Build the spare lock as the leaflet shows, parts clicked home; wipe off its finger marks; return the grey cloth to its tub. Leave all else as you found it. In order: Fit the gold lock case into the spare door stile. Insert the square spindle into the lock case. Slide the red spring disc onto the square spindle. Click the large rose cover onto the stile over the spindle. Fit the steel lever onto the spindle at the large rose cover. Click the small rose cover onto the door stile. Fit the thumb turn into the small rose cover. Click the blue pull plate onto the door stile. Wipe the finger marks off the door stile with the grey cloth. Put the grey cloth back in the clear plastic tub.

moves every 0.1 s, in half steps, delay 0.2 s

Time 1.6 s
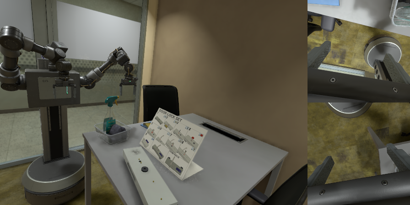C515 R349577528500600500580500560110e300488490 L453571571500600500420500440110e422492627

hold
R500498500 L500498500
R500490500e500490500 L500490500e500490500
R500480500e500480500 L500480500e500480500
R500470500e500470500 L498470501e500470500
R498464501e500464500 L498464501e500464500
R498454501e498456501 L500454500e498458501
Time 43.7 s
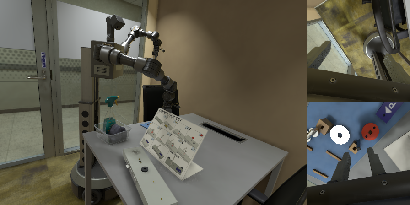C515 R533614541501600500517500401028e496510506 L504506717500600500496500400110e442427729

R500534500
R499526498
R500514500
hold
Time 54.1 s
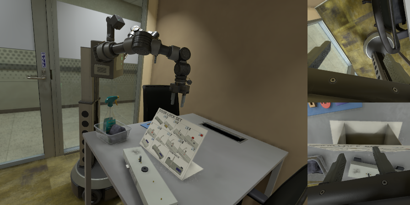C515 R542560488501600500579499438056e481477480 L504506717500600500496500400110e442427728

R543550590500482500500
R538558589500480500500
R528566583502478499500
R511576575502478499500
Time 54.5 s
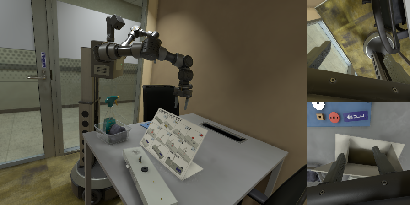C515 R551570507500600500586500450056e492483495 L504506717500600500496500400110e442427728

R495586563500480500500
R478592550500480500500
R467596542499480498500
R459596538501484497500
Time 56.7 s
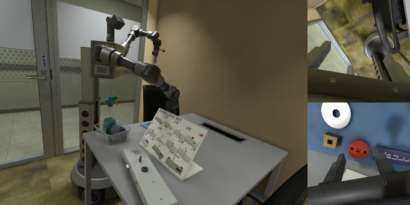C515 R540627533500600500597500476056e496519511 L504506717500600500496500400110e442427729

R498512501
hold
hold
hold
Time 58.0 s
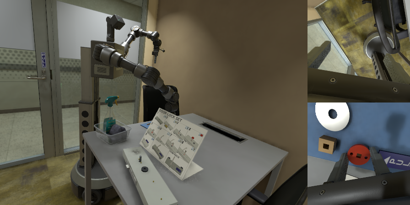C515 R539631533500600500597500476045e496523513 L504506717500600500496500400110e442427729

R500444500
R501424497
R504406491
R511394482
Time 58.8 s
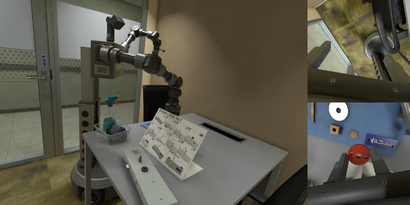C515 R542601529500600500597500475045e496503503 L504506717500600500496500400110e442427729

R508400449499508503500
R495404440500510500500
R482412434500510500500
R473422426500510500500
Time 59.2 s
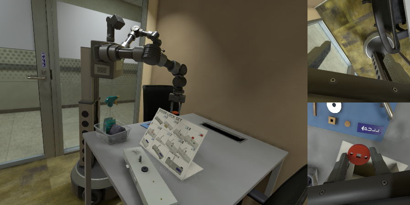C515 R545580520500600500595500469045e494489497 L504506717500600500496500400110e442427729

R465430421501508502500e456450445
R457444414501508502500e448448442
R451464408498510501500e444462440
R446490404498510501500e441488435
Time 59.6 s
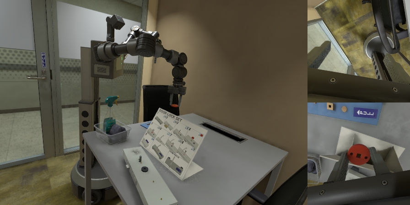C515 R539564504501600500593500463045e486479485 L504506717500600500496500400110e442427729

R445514405500510500500e441508435
R444536408500510500500
R448550415500510500500
R449556416500510500500
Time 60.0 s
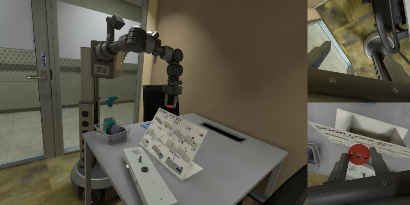C515 R528563485501600500590500456045e473475472 L504506717500600500496500400110e442427729

R450556418500508500500
R447556417500508500500
R447556417498508501500
R446556416500510500500
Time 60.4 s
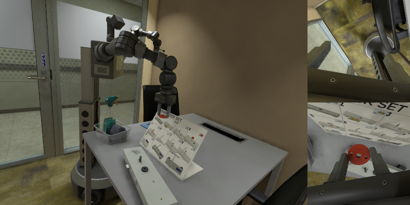C515 R518575468500600500587500451045e463481462 L504506717500600500496500400110e442427728

R448556415500510500500
R449556416499508498500e453546472
R450556418497506499500e460548479
R447556417500506500500
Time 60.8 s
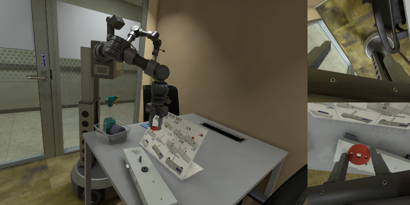C515 R507587450500600501583500445045e453488455 L504506717500600500496500400110e442427728

R449554421500506500500
R455556431
R469558451
R484554472
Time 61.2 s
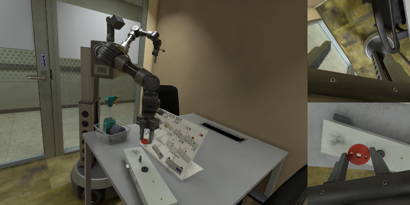C515 R496598434500600500581500441045e447497452 L504506717500600500496500400110e442427729

R494544490
R499528498
R501512502
hold
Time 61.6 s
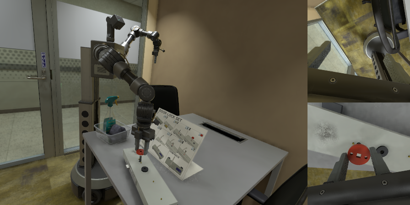C515 R493609428500600500581500441045e448503452 L504506717500600500496500400110e442427729

hold
R500506500
R499516498500502500500
R499522498
R498522501
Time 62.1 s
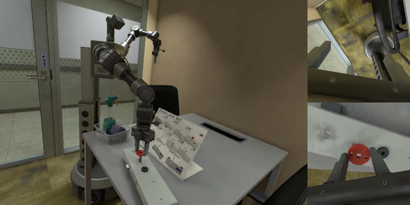C515 R493610428500600500581500441045e448504453 L504506717500600500496500400110e442427729

R500520500
R500520500
R500520500
R500522500
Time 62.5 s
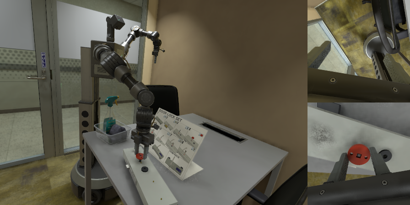C515 R493614428500600500581500441045e450507454 L504506717500600500496500400110e442427729

R500520500
R498522501
R500520500
R500518500
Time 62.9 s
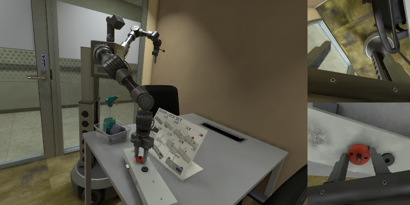C515 R493619428500600500581500441045e451510455 L504506717500600500496500400110e442427729

R500514500
hold
hold
R500506500
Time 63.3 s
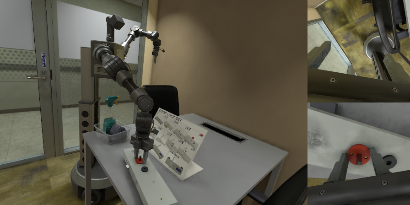C515 R493621428500600500580500440045e452512456 L504506718500600500496500400110e442427729

R500500500500498500511
hold
hold
hold
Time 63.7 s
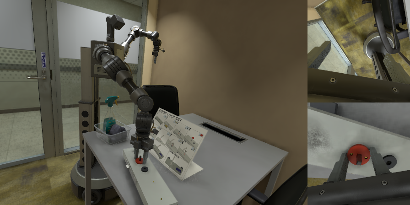C515 R493621428500600500581500441045e452512456 L504506717500600500496500400110e442427729

R498494501
R500484500
R500470500
R502448503
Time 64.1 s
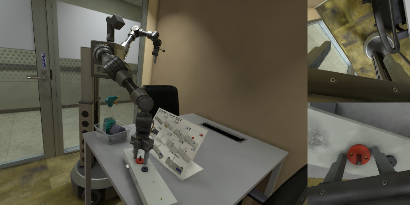C515 R493621428500600500581500441056e452511456 L504506717500600500496500400110e442427729

R505428513500502500507
R517418537
R527422563501500502500
R538430577501498502500
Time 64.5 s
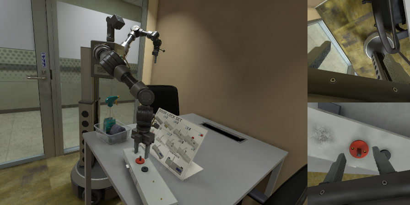C515 R494611429500600499581499441057e448505453 L504506717500600500496500400110e442427729

R542438584
R543440586500498500500e519466510
R540440585500496500500
R539440586
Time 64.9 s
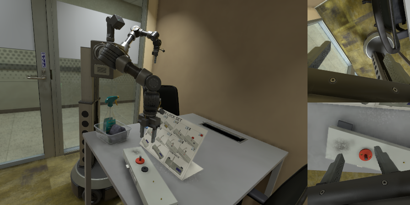C515 R501596444500600499581500441063e447497452 L504506717500600500496500400110e442427729

R540440588501498502500
R541438587503498501500
R544438588503496501500
R543440586e548456535
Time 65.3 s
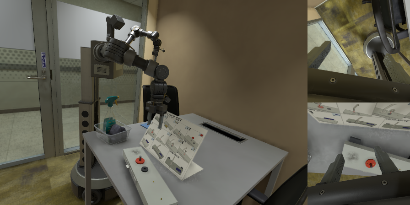C515 R509583461500600499582499443063e453491455 L504506717500600500496500400110e442427729

R541440587500496500500e552448542
R541442590e553446548
R542448591500498500500e554448554
R545456594500498500500
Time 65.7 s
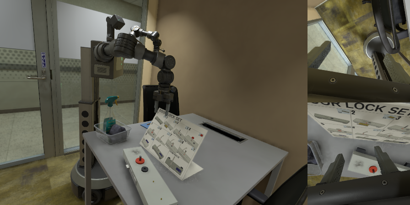C515 R518571479500600500583500445063e463482462 L504506717500600500496500400110e442427728

R546468596500496500500
R544492599
R541514599
R534540594500496500500
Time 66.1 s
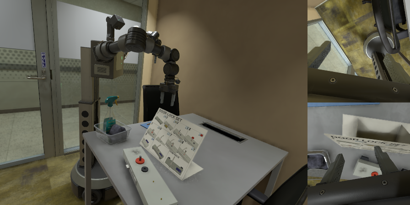C515 R527561498500600500584499446063e474474473 L504506717500600500496500400110e442427729

R526562584
R516580576502496499500
R511588570
R509590564502498499500
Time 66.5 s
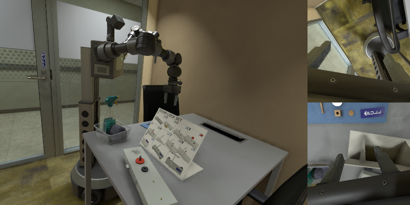C515 R534568518500600499585500448063e486478487 L504506717500600500496500400110e442427729

R509590564500496500500
R508592565
R508592565
R508592565502498499500
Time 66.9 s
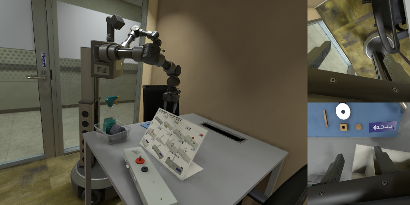C515 R536587532500600500586500450063e494490498 L504506717500600500496500400110e442427729

R507590563
R507582556499498498500
R507572552499498498500
R506550538
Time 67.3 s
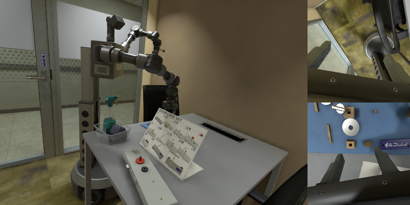C515 R538606545500600500587500451063e499504511 L504506717500600500496500400110e442427729

R502534524
R501516509
R499506503
hold
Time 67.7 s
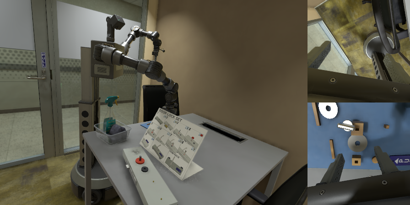C515 R539618554500600500588500452063e500513521 L504506717500600500496500400110e442427729

hold
R500510500
R500524500
R497540499
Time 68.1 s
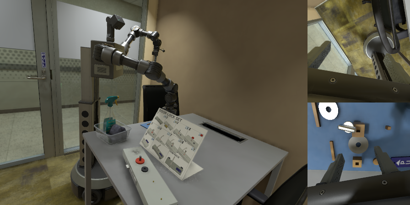C515 R539619554500600500588500452063e500514522 L504506717500600500496500400110e442427729

R497548499
R498548501
R501542502
R500532500
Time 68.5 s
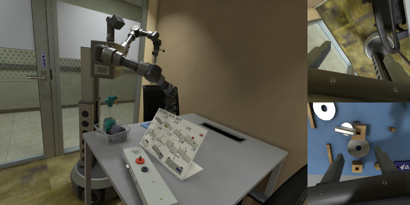C515 R539626554500600500588500452063e499519524 L504506717500600500496500400110e442427729

R500524500
R500512500
R499504498
hold
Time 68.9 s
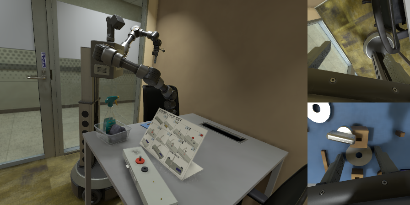C515 R539633554500600500588500452063e498525528 L504506717500600500496500400110e442427729

hold
R500500500500500500460
R500500500500500500460
R500500500500500500460
R500500500500500500460
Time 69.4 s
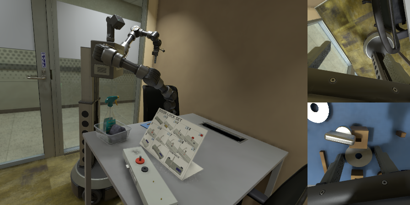C515 R539633554500600500588500452063e498525528 L504506717500600500496500400110e442427729

R500498500500500500490
R500486500500500500490
R500470500500500500490
R500452500
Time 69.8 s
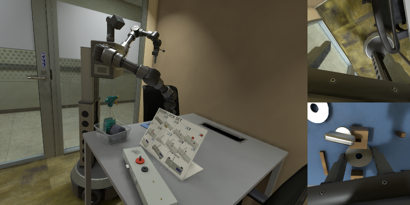C515 R539633554500600500588500452052e498525528 L504506717500600500496500400110e442427729

R499436498
R495416491
R493402483
R489396465
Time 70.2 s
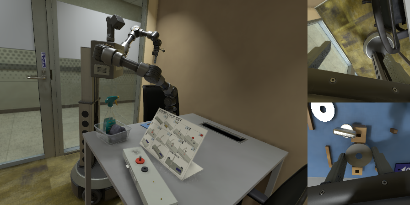C515 R539624554501600500588499452052e499518524 L504506717500600500496500400110e442427729

R483402450
R482404441501498502500
R481404439
R479404440501498502500
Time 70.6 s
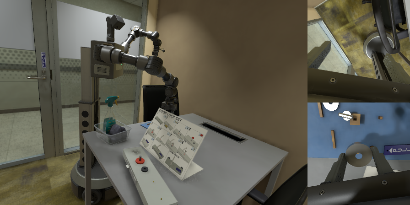C515 R537604548501600500588499452052e499504511 L504506717500600500496500400110e442427729

R479404440498498501500
R479404440498496501500
R479406440e462430446
R476410435501496502500e455424447
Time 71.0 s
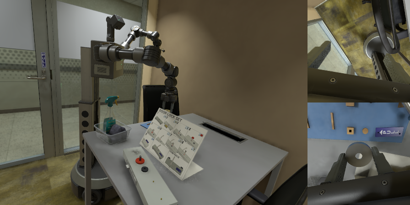C515 R533585536501600500588499453052e493490496 L504506717500600500496500400110e442427729

R469418430e448424447
R457436421500496500500
R446460416
R446490407499498503500
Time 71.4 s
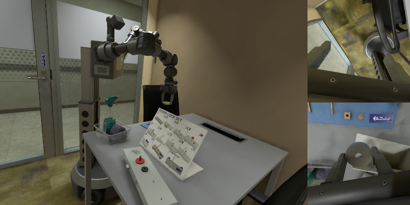C515 R528566523501600500590500456052e484475485 L504506717500600500496500400110e442427728

R450516402499498503500
R459534401498496501500
R464544403500496500500
R469548402500496500500
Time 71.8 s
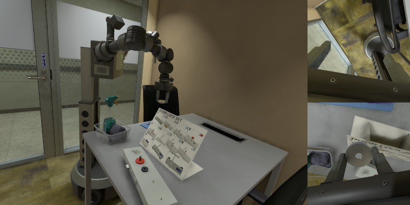C515 R517562504500600500590500457052e471473470 L504506717500600500496500400110e442427728

R470550404
R469550402499498498500
R469550402
R472550403500496500500
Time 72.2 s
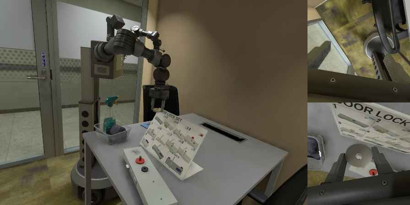C515 R510572484500600501592500460052e459480460 L504506717500600500496500400110e442427728

R471550403
R471552403498496501500
R471550406e468538481
R470550404499498498500
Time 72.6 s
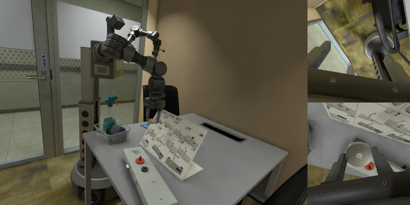C515 R504583464500600501592500462052e450487453 L504506717500600500496500400110e442427728

R469550402499498498500
R473548405
R474550411
R480554430
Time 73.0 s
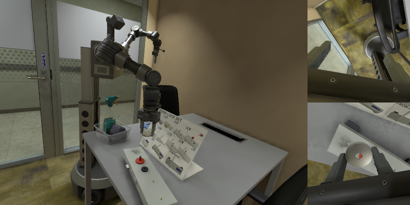C515 R498593444500600501593500464052e445494451 L504506717500600500496500400110e442427729

R487556454
R495548480
R499536494
R500520500
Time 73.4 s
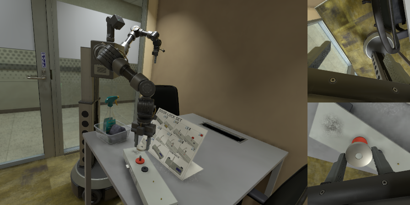C515 R493604429500600500593500464052e446500452 L504506717500600500496500400110e442427729

hold
hold
hold
R498514501500498500500
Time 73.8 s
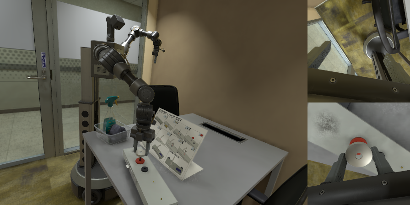C515 R493609428500600500593500464052e448503453 L504506717500600500496500400110e442427729

R498528501
R500538500
R500540500
R500534500
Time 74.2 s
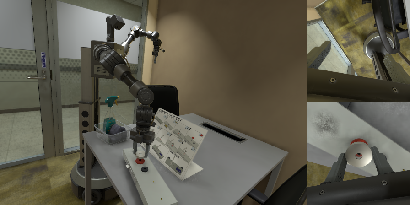C515 R493613428500600500594500465052e449505453 L504506717500600500496500400110e442427729

R500526500
R500522500
R500524500
R500524500
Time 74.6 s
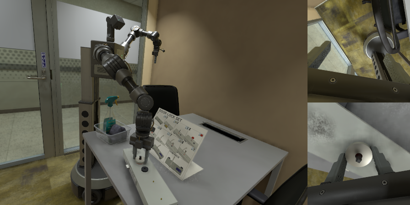C515 R493620428500600500594500465052e451510455 L504506717500600500496500400110e442427729

R500528500
R500528500
hold
hold
